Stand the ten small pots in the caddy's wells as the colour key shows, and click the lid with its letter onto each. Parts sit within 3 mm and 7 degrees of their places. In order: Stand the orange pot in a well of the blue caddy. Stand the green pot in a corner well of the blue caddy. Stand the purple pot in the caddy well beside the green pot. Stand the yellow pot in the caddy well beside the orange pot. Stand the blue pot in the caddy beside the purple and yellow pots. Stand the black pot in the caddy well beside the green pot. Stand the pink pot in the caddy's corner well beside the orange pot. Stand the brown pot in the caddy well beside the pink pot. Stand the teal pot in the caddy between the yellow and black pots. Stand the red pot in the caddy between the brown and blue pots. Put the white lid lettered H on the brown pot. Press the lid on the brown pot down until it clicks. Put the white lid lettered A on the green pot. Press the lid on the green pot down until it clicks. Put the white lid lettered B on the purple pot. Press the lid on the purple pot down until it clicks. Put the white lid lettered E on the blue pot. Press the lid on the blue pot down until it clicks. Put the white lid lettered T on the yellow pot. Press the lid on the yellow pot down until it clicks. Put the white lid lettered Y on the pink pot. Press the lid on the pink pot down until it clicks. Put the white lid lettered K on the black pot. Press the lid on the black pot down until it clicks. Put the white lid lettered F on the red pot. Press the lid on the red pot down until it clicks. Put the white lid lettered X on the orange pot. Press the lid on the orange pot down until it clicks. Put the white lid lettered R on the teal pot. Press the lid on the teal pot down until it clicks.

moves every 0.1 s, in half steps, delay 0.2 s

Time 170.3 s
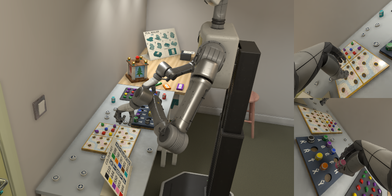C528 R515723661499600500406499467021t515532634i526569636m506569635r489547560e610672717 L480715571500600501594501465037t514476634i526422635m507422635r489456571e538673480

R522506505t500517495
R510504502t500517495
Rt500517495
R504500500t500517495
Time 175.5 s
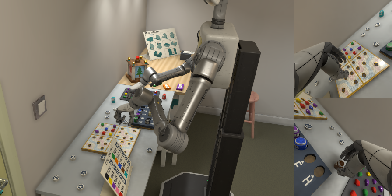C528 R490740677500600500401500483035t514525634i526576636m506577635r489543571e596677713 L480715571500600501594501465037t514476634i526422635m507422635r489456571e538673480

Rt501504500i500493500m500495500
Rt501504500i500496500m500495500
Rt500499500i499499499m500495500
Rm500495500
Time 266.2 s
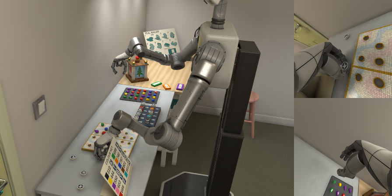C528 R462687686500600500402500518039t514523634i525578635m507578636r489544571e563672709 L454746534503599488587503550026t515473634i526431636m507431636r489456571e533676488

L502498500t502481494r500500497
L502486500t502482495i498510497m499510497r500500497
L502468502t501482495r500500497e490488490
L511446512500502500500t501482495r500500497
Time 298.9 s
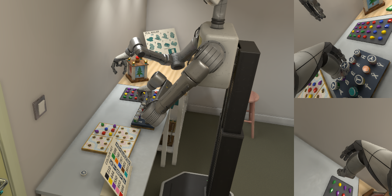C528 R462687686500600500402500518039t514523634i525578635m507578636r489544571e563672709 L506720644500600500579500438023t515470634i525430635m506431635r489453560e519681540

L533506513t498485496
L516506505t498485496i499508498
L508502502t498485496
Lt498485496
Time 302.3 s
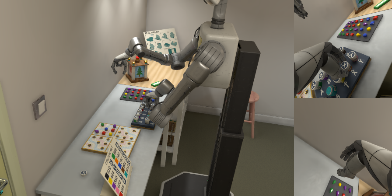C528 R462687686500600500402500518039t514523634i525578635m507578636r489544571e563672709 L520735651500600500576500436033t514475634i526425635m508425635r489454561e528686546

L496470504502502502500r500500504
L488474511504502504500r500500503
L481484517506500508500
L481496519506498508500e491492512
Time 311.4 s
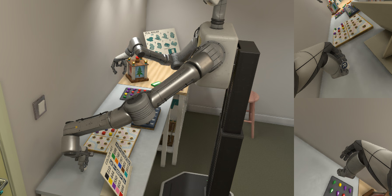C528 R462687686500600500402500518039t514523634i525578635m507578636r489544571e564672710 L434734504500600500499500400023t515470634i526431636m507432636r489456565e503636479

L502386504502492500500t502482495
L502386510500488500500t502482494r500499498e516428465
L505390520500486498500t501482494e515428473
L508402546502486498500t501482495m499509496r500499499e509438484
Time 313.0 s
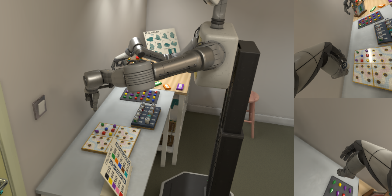C528 R462687686500600500402500518039t514523634i525578635m507578636r489544571e564672709 L442682560500600500536500407022t515470634i526431635m506432635r489454560e501599472

L558488594502484502500t501482495
L566488589502486502500t501482495
L572490585502486500500t500482495
L580490579502486500500t500482495
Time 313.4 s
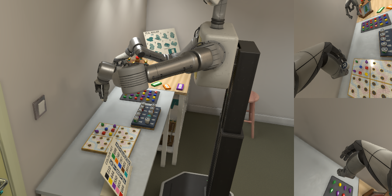C528 R462687686500600500402500518039t514523634i525578635m507578636r489544571e564672709 L452680582500600500546500411022t515470634i526431635m506432635r489454560e495607480

L585488572500486500500t500482495
L591490564500486500500t500482495
L595492560500486500500t500482495e479540561
L597498556500486500500t500482495e479540569
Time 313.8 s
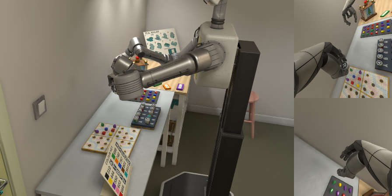C528 R462687686500600500402500518039t514523634i525578635m507578636r489544571e564672709 L468678599500600500555500416022t515470634i526431635m506432635r489454560e491618489

L598504554500486500500t500482495
L596520552500486500500t500482495
L590534548500486500500t500482495
L582552544500488500500t500482495
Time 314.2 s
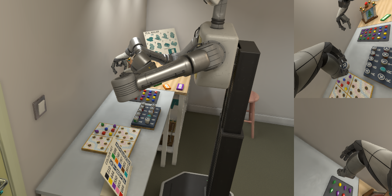C528 R462687686500600500402500518039t514523634i525578635m507578636r489544571e564672709 L489678611500600500564500423022t515470634i526431635m506432635r489454560e487628504

L574570539500488500500t500482495e523580571
L559586529500488500500t500482495e532578553
L545594522500490500500t500482495e540574534
L531600513500492500500t499485496i499508498m500507497e541566516
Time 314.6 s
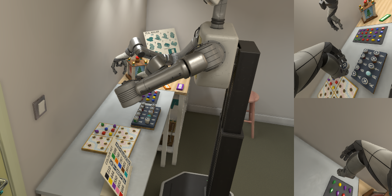C528 R462687686500600500402500518039t514523634i525578635m507578636r489544571e563672709 L505686621500600500570501429022t515470634i526431635m506432635r489454560e490645522

L520600507500494500500t499483496i499509498m500508497e538554504
L512588503t499482495i499510497e532542497
L508570502502498500500t499482495e524530495
L504546498t499482495
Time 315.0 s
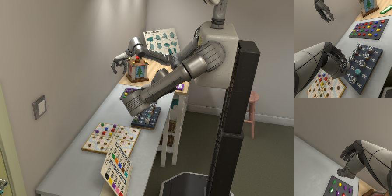C528 R462687686499600500402499518039t514523634i525578635m507578636r489544571e563672709 L513710625500600500576500435022t515470634i526431636m506432635r489454560e498660527

L504526498t499485496i498508498m500507497
L502512498t499486497i498507498m500506497
Lt499486497
Lt499487497i499507498m500506498
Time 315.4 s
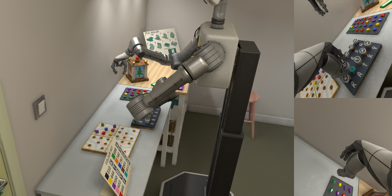C528 R462687686500600500402500518039t514523634i525578635m507578636r489544571e563672709 L514722626500600500577500436022t515470634i526431635m506432635r489454560e502665527

Lt499487497
L502500498t499487497
Lt499487497
Lt499487497
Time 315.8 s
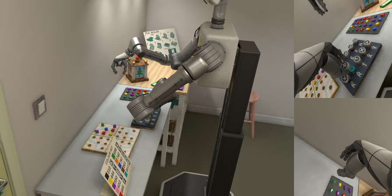C528 R462687686499600500402499518039t514523634i525578635m507578636r489544571e563672709 L514722626500600500577500436023t515471635i526431636m506432635r489454560e503665527

Lt499487497
Lt499487497
Lt499487497
L500498496t499487497
L500500494t499487497
L500500496t499487497
Lt499487497
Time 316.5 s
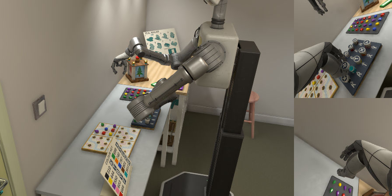C528 R462687686499600500402500518039t514523634i525578635m507578636r489544571e563672709 L514722626500600500577500436023t515471635i526431636m506432635r489454560e503665526

Lt499487497
Lt499487497
L502504500t499487497
L502522504t499487497
L504536504t499487497
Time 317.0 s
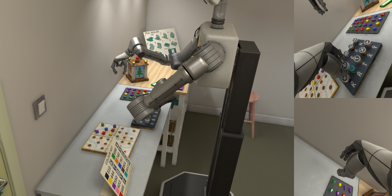C528 R462687686499600500402500518039t514523634i525578635m507578636r489544571e563672709 L514723626500600500577500436023t515471635i526431636m506432635r489454560e503665526

L504538504t499487497e508510506
L504534500t499487497
L502524498t499487497
L502516498t499492498i499504499m500503499
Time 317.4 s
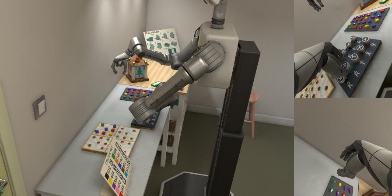C528 R462687686499600500402500518039t514523634i525578635m507578636r489544571e563672709 L514730627500600500576500436023t515471635i526431636m506432635r489454560e505668527

L502512498t500499500i500501500m500501500
L502510498t500501500i500499500m500499500
hold
Lt500501500i500499500m500499500
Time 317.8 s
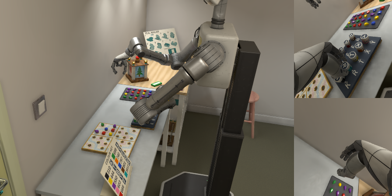C528 R462687686499600500402499518039t514523634i525578635m507578636r489544571e563672709 L515734627500600500577500436025t515472635i526430636m506432636r489454560e506670527

Li500499500m500499500
Lt499504500i500495500m500495500
Lt499506500i500492500m500490500r500502504
L500492498t499504500i499494500m500492500r500501506
L500484498t500501500r500501507
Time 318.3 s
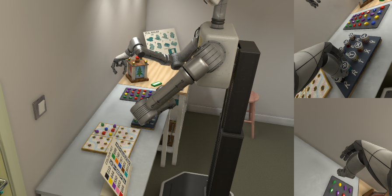C528 R462687686499600500402500518039t514523634i525578635m507578636r489544571e563672709 L515735627500600500577500436029t514474635i526428636m506429635r489454560e507670527

L498476500r500501506
L496472504502500502500r500501505
L489478513504500506500
L481488519506500508500e492492510
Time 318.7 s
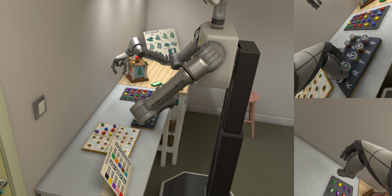C528 R462687686499600500402499518039t514523634i525578635m507578636r489544571e563672709 L514732627500600500577500436040t514478635i525422636m506421635r489456568e506669527

L483498517506500508500
L487506513506500508500
L494516506
L500520500
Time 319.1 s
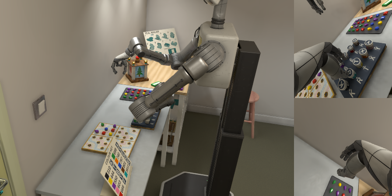C528 R462687686499600500402499518039t514523634i525578635m507578636r489544571e563671709 L510729631495600504576506436040t514477635i525422636m506421635r489456571e505668529

L502522496
L502530494t500500499
L502532494
L500530496
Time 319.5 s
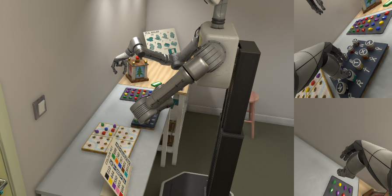C528 R462687686499600500402499518039t514523634i525578635m507578636r489544571e563671709 L509731632493600506576509436038t514476634i525422636m506421635r489456571e506669529

Lt499503502
hold
L500526498
L500514498t499503503e504504498
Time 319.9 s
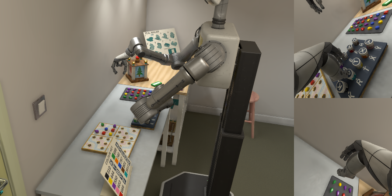C528 R462687686499600500402499518039t514523634i525578635m507578636r489544571e563671709 L510732631495600505576507435037t515475632i525422636m506421635r489456571e506669529

L500500496e498500498
L498486496t499504502
L498470492t499504501
L487446483t500501500
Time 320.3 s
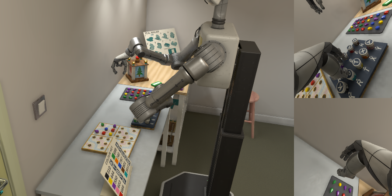C528 R462687686500600500402500518039t514523634i525578635m507578636r489544571e563672709 L509731632495600505576507436038t514476635i525422636m506421635r489456571e505668529

L475430469t501498499i500501500m500502500e469456469
L462424460t500500499i500498500m500498500e460442458
L452428452t499505499i500494500m500494500e464440448
L452446452t499509499i500491500m500490500e474448445
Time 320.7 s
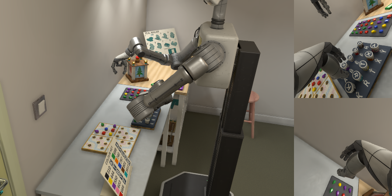C528 R462687686499600500402499518039t514523634i525578635m507578636r489544571e563672710 L506721628493600506576509436040t514478635i525422636m506422635r489456571e501664525

L456468456i500492500e484458451
L469486467
L483496479
L494502490
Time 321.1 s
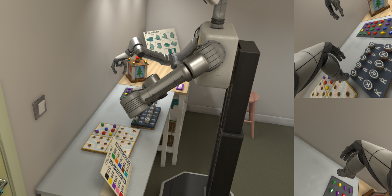C528 R462687686500600500402500518039t514523634i525578635m507578636r489544571e564671709 L496710619493600506576509436056t513485634i525414636m506413636r489456571e496653514

L498502496
L500500498
hold
hold
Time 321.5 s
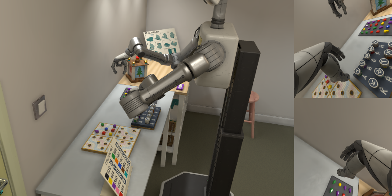C528 R462687686499600500402499518039t514523634i525578635m507578636r489544571e564671709 L493709616493600506576509436058t513486634i525412636m506412636r489456571e496651511

hold
hold
hold
hold
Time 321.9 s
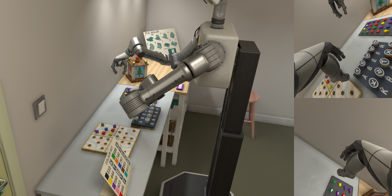C528 R462687686499600500402500518039t514523634i525578635m507578636r489544571e564671709 L493709616493600506576509436058t513486634i525412636m506412636r489456571e496651511

hold
hold
hold
hold
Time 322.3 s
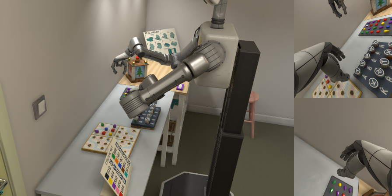C528 R462687686499600500402500518039t514523634i525578635m507578636r489544571e564671709 L493709616493600506576509436058t513486634i525412636m506412636r489456571e496651511

done
